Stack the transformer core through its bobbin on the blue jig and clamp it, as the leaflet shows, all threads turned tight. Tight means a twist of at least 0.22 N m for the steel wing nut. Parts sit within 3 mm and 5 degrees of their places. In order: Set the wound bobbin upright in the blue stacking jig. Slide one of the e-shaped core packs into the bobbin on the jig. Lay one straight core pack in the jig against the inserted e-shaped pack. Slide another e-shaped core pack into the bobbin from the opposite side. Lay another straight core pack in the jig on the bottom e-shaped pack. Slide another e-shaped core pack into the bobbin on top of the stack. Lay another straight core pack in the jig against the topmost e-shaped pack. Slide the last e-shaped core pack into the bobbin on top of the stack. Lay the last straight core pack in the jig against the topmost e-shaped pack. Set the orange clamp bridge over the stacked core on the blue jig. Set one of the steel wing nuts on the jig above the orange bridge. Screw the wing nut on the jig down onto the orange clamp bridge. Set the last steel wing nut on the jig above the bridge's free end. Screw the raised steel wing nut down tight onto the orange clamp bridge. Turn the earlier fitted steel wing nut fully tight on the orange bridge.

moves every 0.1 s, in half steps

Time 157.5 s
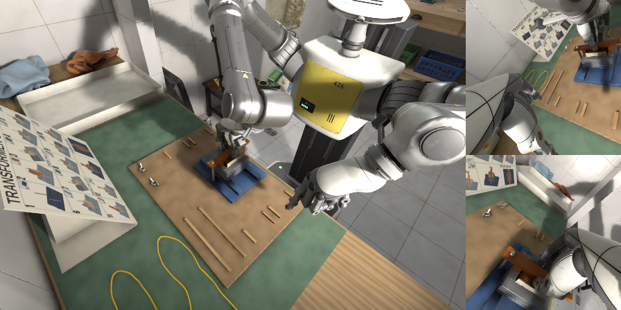C548 R499623366501600501431500572017t516534634i526567635m507567635r489546560e497536421 L546607313500600500599500512070t509508633i516392636m507453580r489456572e660544313

R500504504t500520493
Rt500520493
Rt500520494
Rt500520494
R499506503t500510497i499495498m500495498
R499504503t500500499i500499500m500499500
Rt500499500i500501500m500501500
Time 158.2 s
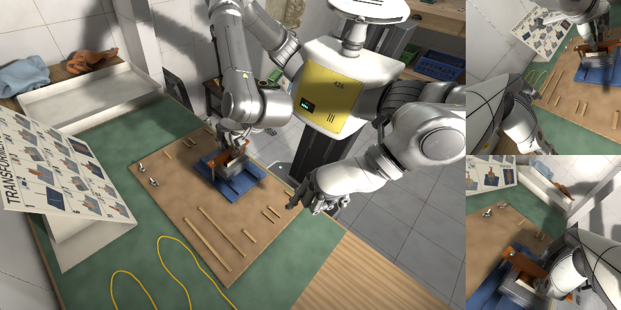C548 R499623366501600501431500572019t515532634i526567635m507567636r489546560e497536421 L546607313500600500599500512070t509508633i516392636m507453580r489456572e660544313

R501502502i500501500
Rt500501500i500502500m500502500
Rt500499500i500502500
Rt499495500i500506500m500505500r500500501
Rt499491500i500510500m500508500r500498505
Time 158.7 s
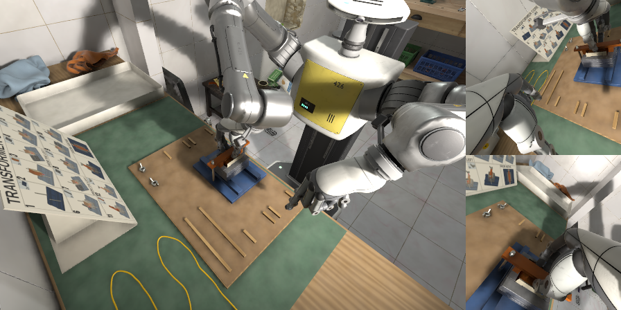C548 R499623366501600501431500572022t515531634i526570635m507570635r489546560e497536421 L546607313500600500599500512070t509508633i516392636m507453580r489456572e660544313

Rt498490500i500510500m500506500r500499506
Rt499494500i500508500m500504500r500499506
R502494503t500500501i500501500r500499506
R500480504t500503500i500497500m500503500
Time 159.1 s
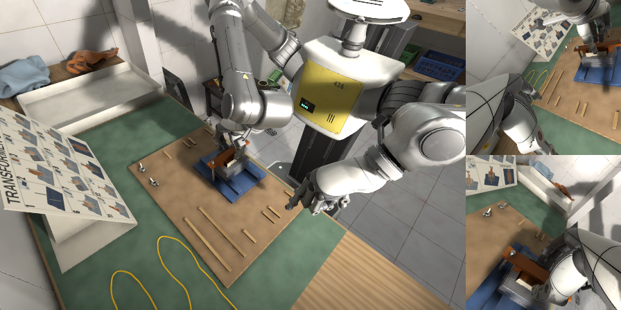C548 R499623366501600502431499572039t514523634i526580635m507576635r489544568e497536421 L546607313500600500599500512070t509508633i516392636m507453580r489456572e660544313

R500470504m500501500r500499503
R500468504
R501478502
R501488502
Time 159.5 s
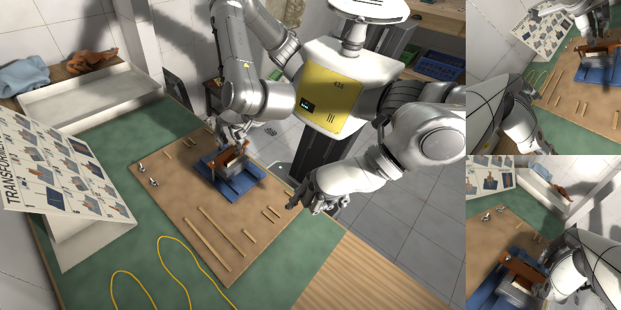C548 R499617366501600502431500572035t514525634i526576635m507577635r489543571e498533423 L546607313500600500599500512070t509508633i516392636m507453580r489456572e660544313

hold
R499498503
hold
Rt500499501i500502501m500499500
Rt498492502i498511503m499491496
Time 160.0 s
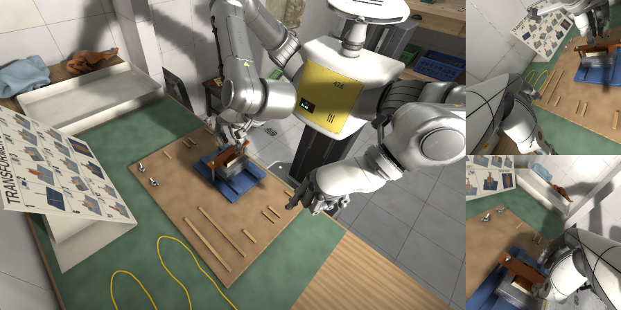C548 R499617366501600502431500572036t514524634i526578636m507576635r489543571e498533423 L546607313500600500599500512070t509508633i516392636m507453580r489456572e660544313

Rt497479502i496523502m498477477
Rt495471499i493528499m499472456
Rt496474497i494523496m501482457
Ri495513497
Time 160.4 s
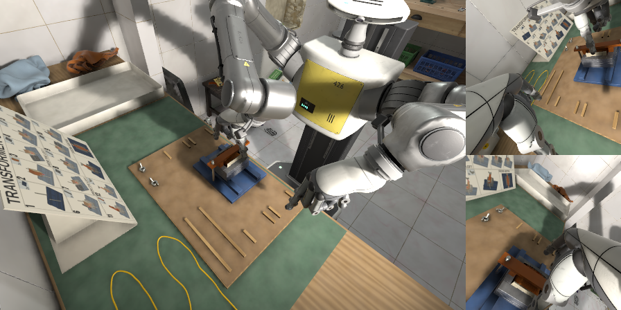C548 R499617366501600502431499572068t509494634i518609635m506547588r489543571e498533423 L546607313500600500599500512070t509508633i516392636m507453580r489456572e660544313

Rm501500488
hold
hold
Rm500500499
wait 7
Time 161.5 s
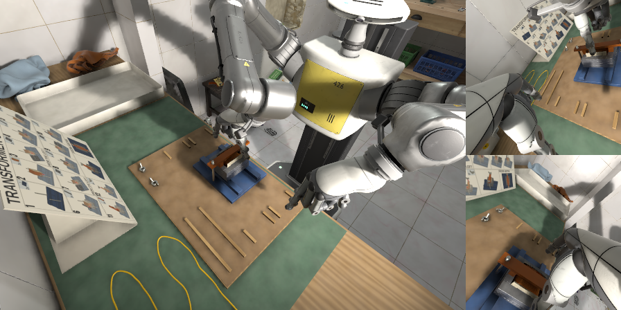C548 R499617366501600502431499572073t509490633i517613634m507547581r489543571e498533423 L546607313500600500599500512070t509508633i516392636m507453580r489456572e660544313

R499484503t501505500i500492501e507492500
R498468504t501508501i499489502
R485456502498502501500t502510501i500488501
R466456503498504501500t502510500i500489500
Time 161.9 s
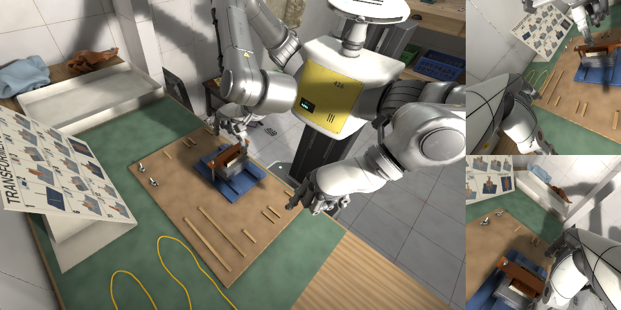C548 R498611366501600501431500572060t510498634i516601636m507547580r489543571e499531424 L546607313500600500599500512070t509508633i516392636m507453580r489456572e660544313

R438478503500508500500t502511500i500490500
R415506504500512500500t502510500i500491500 L499498503
R404526502500512500500t502510500i500496500
R402534503498512501500t501504500i500496500
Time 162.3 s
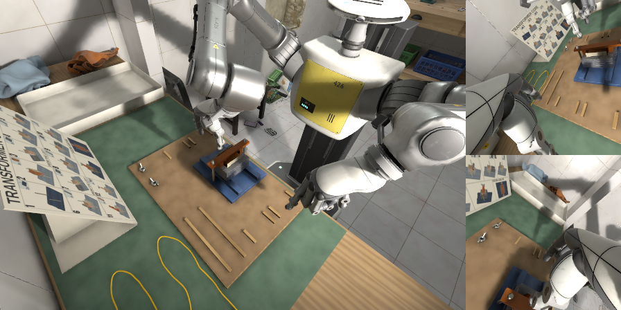C548 R482611366501600501436500577041t512511634i516590636m507547580r489543571e493534426 L546607313500600500599500512070t509508633i516392636m507453580r489456572e660544313

R403536504499512503500t501503500i500496500
R405536503499512503500t501503500i500496500e472542489
R405536503499512503500e475544487
R404536502497512502500e474548486
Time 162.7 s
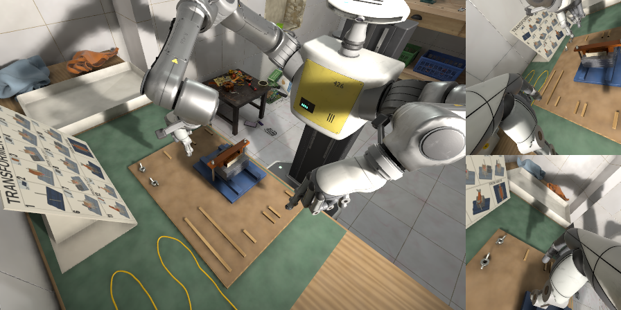C548 R462619366501600502444499583035t513515634i516586636m507547580r489543571e487543425 L546607313499600500599501512070t509508633i516392636m507453580r489456572e660544313

R402536503497512502500t499499500i500497500
R403536504498512504500t500506500i501490499m500500498r500500499
R408536504499512503500t500499500i500500499m500500499r500500501
R414536502499510503500t500501500i500503500m500500501
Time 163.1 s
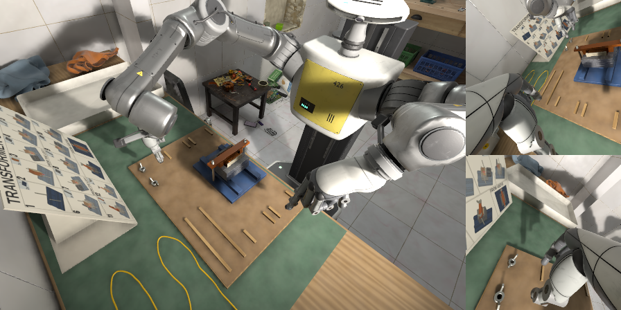C548 R442626366501600501452500587029t513518634i517580635m507547579r489543571e481554422 L546607313500600500599500512070t509508633i516392636m507453580r489456572e660544313

R430534502498508504500t500498500m500500501r500500501
R444530502498506504500
R466526503499504503500
R483524503
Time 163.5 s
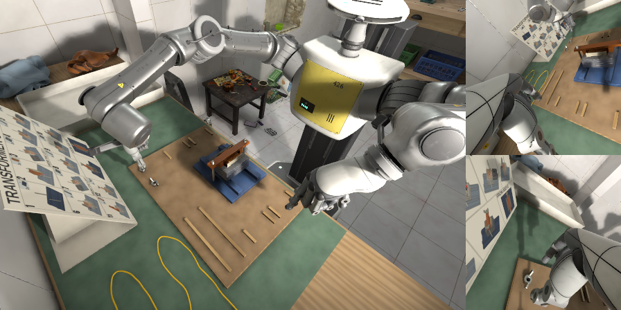C548 R429633366500600501456499590033t513516634i517585635m507547580r489543572e479565418 L546607313500600500599500512070t509508633i516392636m507453580r489456572e660544313

R495514503498500501500
R499504503
hold
hold
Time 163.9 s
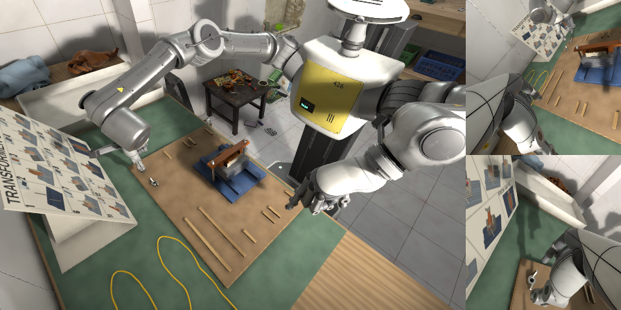C548 R429635366500600500456500590033t513516634i517585635m507547580r489543572e479566418 L546607313500600500599500512070t509508633i516392636m507453580r489456572e660544313

R499510503
R499520503
R502526503
R502524503
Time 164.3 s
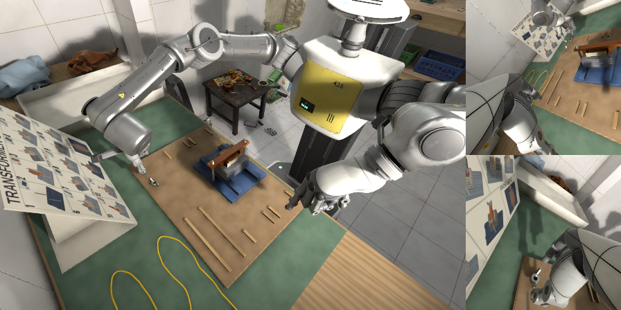C548 R428639366500600500456500590033t513516634i517585635m507547580r489543572e478568418 L546607313500600500599500512070t509508633i516392636m507453580r489456572e660544313

R502520503
R502514503
R500508504
hold
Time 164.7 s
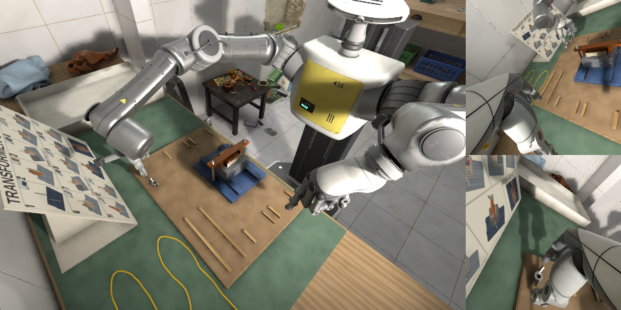C548 R428642366500600500456500590033t513516634i517585635m507547580r489543572e478570418 L546607313500600500599500512070t509508633i516392636m507453580r489456572e660544313

hold
R501498502
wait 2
Rt501503500i500498500
R500500504t501506500i500495500
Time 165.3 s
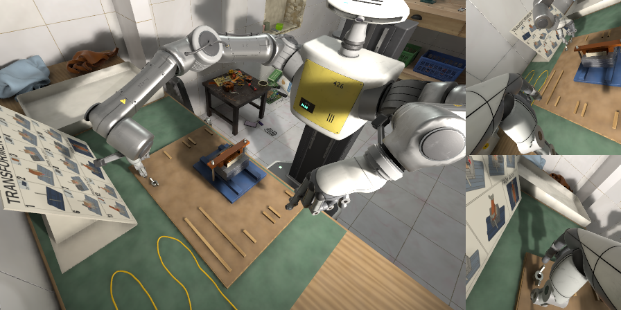C548 R428642366500600500456500590033t513517634i517584635m507547580r489543572e478570417 L546607313500600500599500512070t509508633i516392636m507453580r489456572e660544313

hold
Ri500495500
Rt501503500i500495500
Ri500495500
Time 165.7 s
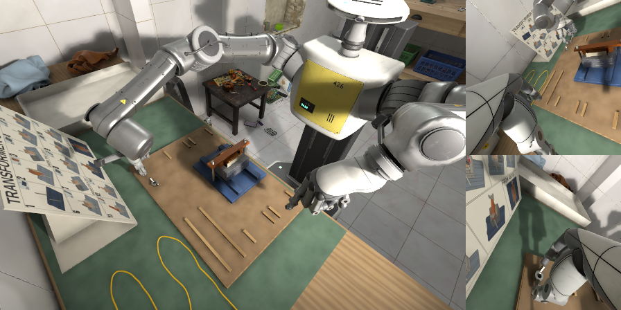C548 R428642366500600500456500590024t514522634i517578636m507547580r489543572e478570418 L546607313500600500599500512070t509508633i516392636m507453580r489456572e660544313

Rt501504500i500495500
Rt500502499i500497499r500500499
Rt500507499i500493499m500500497r500500497
Rt500507499
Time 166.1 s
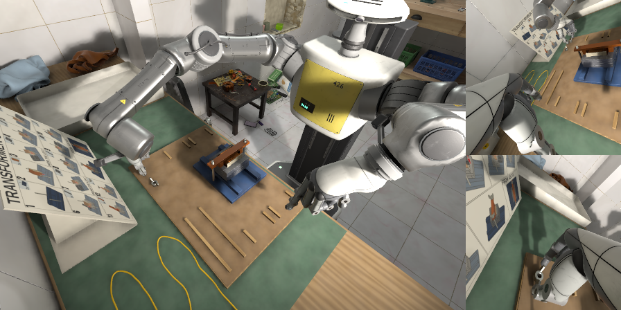C548 R428642366500600500456500590022t514523634i516576636m507547578r489543570e478570418 L546607313500600500599500512070t509508633i516392636m507453580r489456572e660544313

Rt501508499i501493499m500500496r500500497
Rt500508499i501492498m500500497r500500497
Rt500508499m500500497r500500497
Rt500508499m500500497r500500497
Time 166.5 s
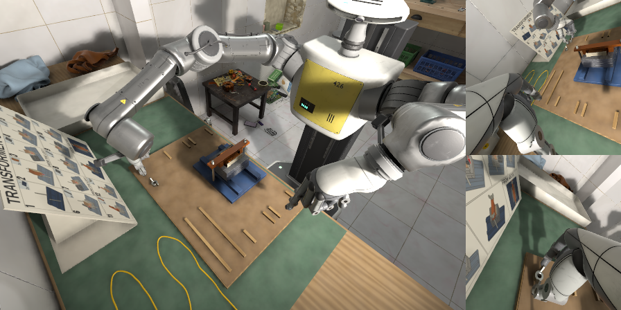C548 R428642366500600500456500590022t514523634i516576635m507547574r489543566e478570418 L546607313500600500599500512070t509508633i516392636m507453580r489456572e660544313

hold
Rt500508499m500500497r500501497
hold
R502488503
R505478504t500508499m500501498r500501499
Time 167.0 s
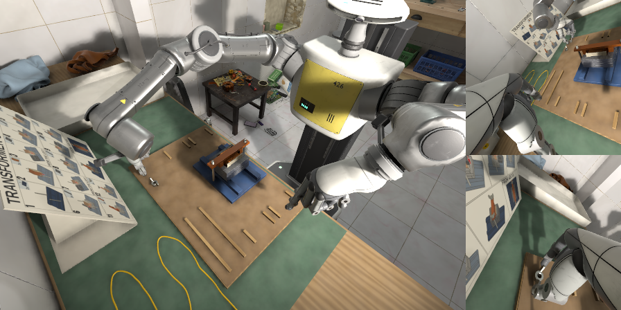C548 R428642366500600500456500590022t514523634i516576635m507547571r489544563e478570418 L546607313500600500599500512070t509508633i516392636m507453580r489456572e660544313

R513466506500502500500t500508499
R526460507500504500500t500508499r500501499
R549458510500504500500t500508498i501493499
R568460514500506500500t500508498
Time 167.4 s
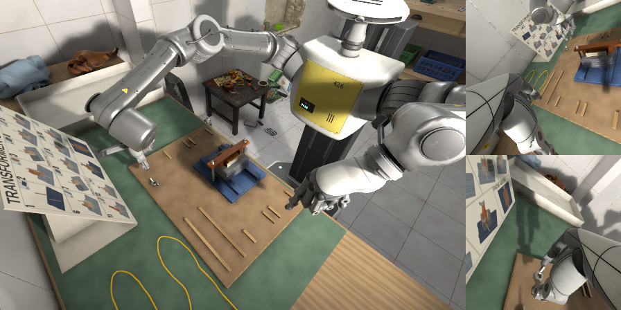C548 R434634367499600500458500591023t514523634i516576635m507548569r489546562e479563420 L546607313500600500599500512070t509508633i516392636m507453580r489456572e660544313

R585462515500508500500t500508499e515446516
R598464516499510498500t500508499
R606466518501510497500t500508499
R606466518501510497500t500508499
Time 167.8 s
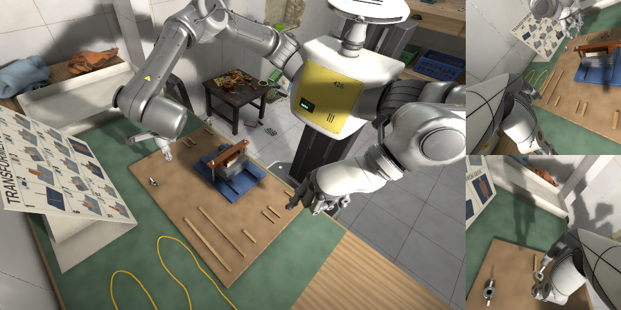C548 R454627369499600499463500593022t514523634i517576635m507548569r489546562e482550425 L546607313500600500599500512070t509508633i516392636m507453580r489456572e660544313

R606466518501510497500t500508499
R608466517502510499500t500508499
R608466517503510498500t500508499e527464502
R608466517502510496500t500507499
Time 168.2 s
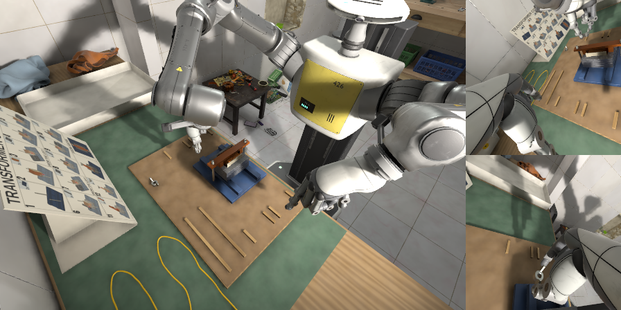C548 R476620372498600500470500595022t514524634i517576635m507548569r489546562e486541427 L546607313500600500599500512070t509508633i516392636m507453580r489456572e660544313

R606466518501510497500t500507498
R604466519501510497500t500508498
R596470517501510497500t500508499
R588474515501508497500t500507499e528478492
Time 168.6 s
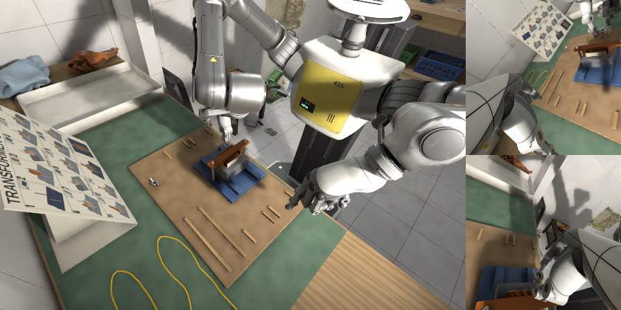C548 R497614376498600499476500597022t514524634i517576635m507548569r489546562e492534428 L546607313500600500599500512070t509508633i516392636m507453580r489456572e660544313

R576482511501508497500t500507499e527482490
R563492510501506497500t500508499
R540506508501504497500t500508499
R520514506t500508499
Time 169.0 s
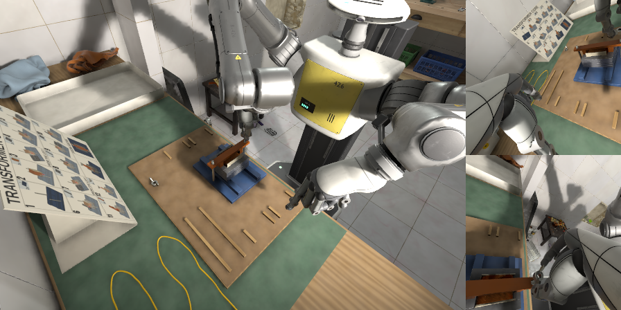C548 R510612377499600500480500598022t514524634i517576635m507548569r489546562e496531427 L547607313500600500599500512070t509508633i516392636m507453580r489456572e660544313

R507512503t500508499
Rt500508499
Rt500508498
Rt500508498
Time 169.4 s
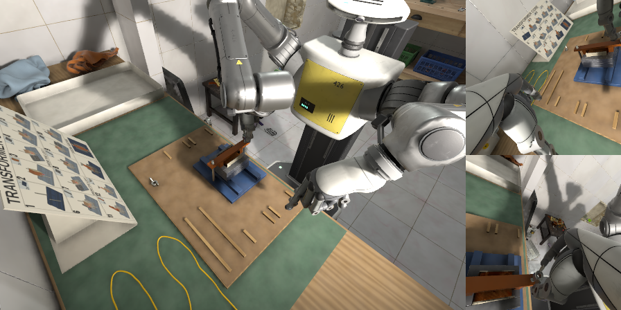C548 R511614377500600500481500598022t514524634i517576635m507548569r489546562e496532426 L546607313500600500599500512070t509508633i516392636m507453580r489456572e660544313

Rt500507498
R499502503t500507499
R501504502498502501500t500507499
R502506503t500507499
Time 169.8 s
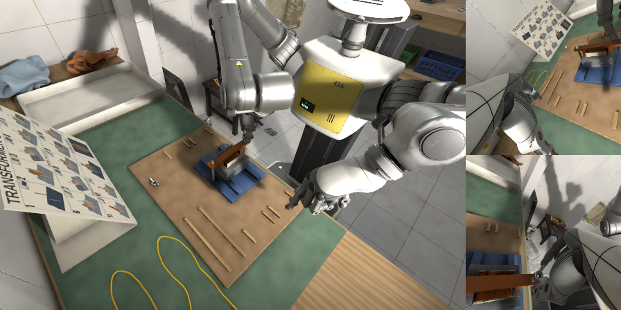C548 R511614377499600500481500598023t514523634i517576635m507548569r489546562e496532426 L546607313500600500599500512070t509508633i516392636m507453580r489456572e660544313

R502506503t500508499
R499506503t500508499
R499506503t499508499
R499506503t499508499
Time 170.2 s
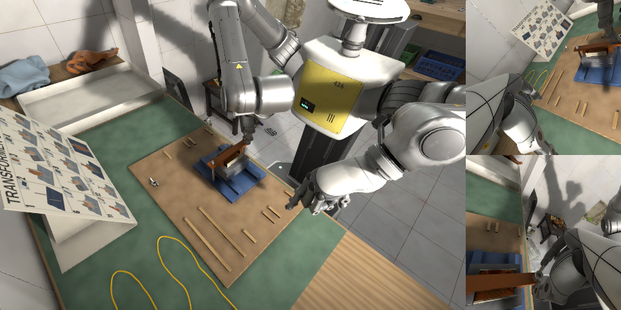C548 R511616377499600499481500598022t514523634i517576635m507548569r489546562e496533425 L546607313500600500599500512070t509508633i516392636m507453580r489456572e660544313

Rt499508499
R502500503t499508499
R502500503t499508499
Rt499508498
Rt499508498
Rt499506499i500494499
R499498503t500502500i500498500
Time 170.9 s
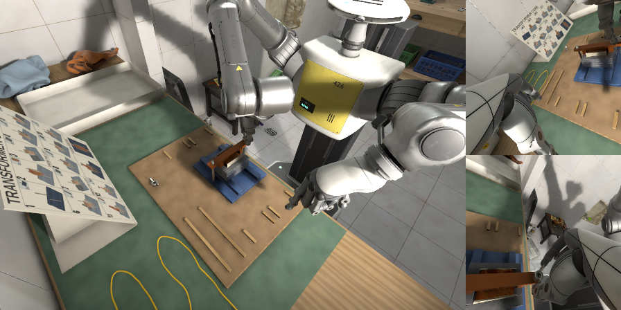C548 R511617377499600499481500598023t514523634i516576635m507548569r489546562e496533425 L546607313500600500599500512070t509508633i516392636m507453580r489456572e660544313

R499496503t500500501i500501500
Rt500499500
Ri500501500
Rt500499500i500501500
Rt499497500i500503500
Rt499495500i500505500m500499503r500499503
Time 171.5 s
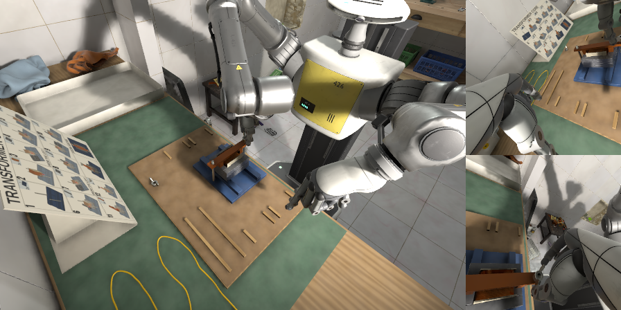C548 R511617377499600499481500598026t514521635i516579636m507548569r489546562e496533425 L546607313500600500599500512070t509508633i516392636m507453580r489456572e660544313

Rt500497500m500499506r500499506
Rm500499508r500498507
R502498503t501504500i500497500m500500508r500499507
R516498506t501507500i500494500
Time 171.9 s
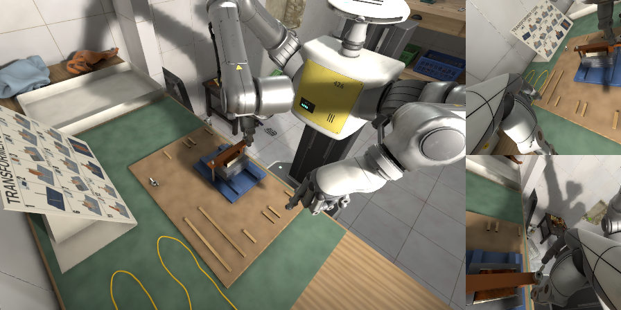C548 R511616377499600499481500598030t513519634i516582636m507547578r489543569e496533425 L546607313500600500599500512070t509508633i516392636m507453580r489456572e660544313

R529498508r500500502
R531496509t501505500i500494500
R524496508502500499500t501505500i500494500
R513498506t501505500i500494500
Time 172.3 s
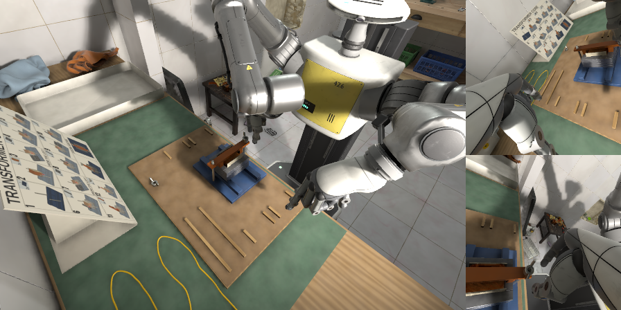C548 R517616378499600500481500598019t514526635i517574636m507547580r489543571e498532424 L547607313500600500599500512070t509508633i516392636m507453580r489456572e660544313

Rt501505500i500494500
Rt501505500i500494500
Rt501505500i500494500
Rt501505500i501493500
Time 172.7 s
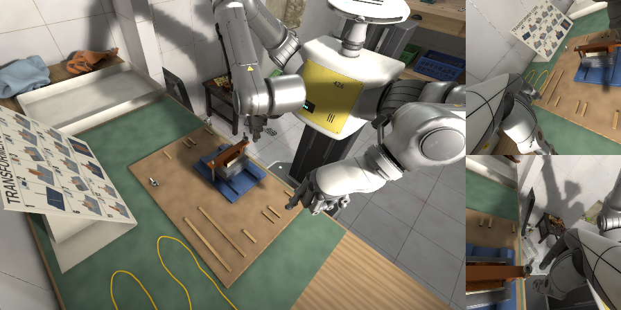C548 R518616378500600500481500598009t515532635i517567636m507547580r489543571e498532424 L546607313500600500599500512070t509508633i516392636m507453580r489456572e660544313

Rt501505500i501493500
Rt501505500i501493500
Rt501505500i501493500
Rt501505500i501494499
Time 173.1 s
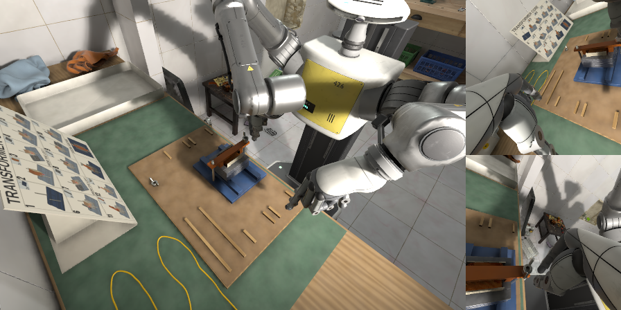C548 R518616378500600500481500598000t517538635i518559636m507547580r489543571e498532424 L546607313500600500599500512070t509508633i516392636m507453580r489456572e660544313

Rt501505500i500496499
Rt501505500
Rt501503500
Rt501507498i501493498m500500499r500500499
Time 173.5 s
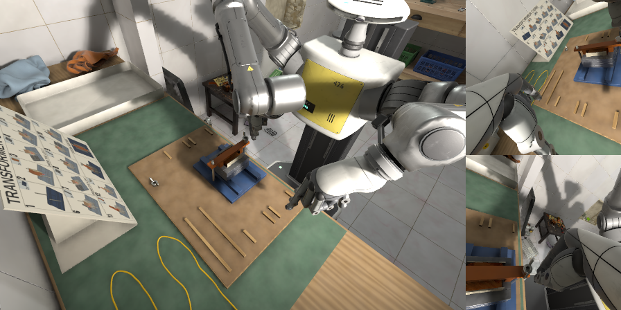C548 R518616378500600500481500598000t517542635i518556636m507547580r489543571e498532424 L546607313500600500599500512070t509508633i516392636m507453580r489456572e660544313

Rt501505498i501494498m500500497r500500497
Rm500500496r500500497
Ri501496499r500500497
Rt501505499i500501500r500500499
